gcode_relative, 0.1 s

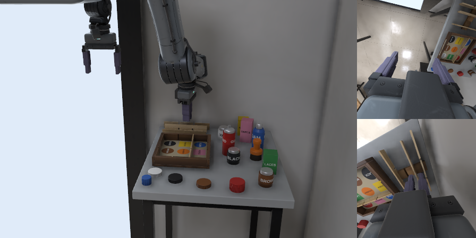R 479 -299 67, 7 -1 -100, 98 -21 7, 14. L 320 -21 288, 0 0 -100, 0 -100 0, 94. Base. Camera -831 -408 555, 93 10 -35, 11 -99 0

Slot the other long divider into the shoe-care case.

T1 G91 G1 X6.4 Y1.5 Z-3.1 A-0.2 B-0.8 C2.8 S14.2
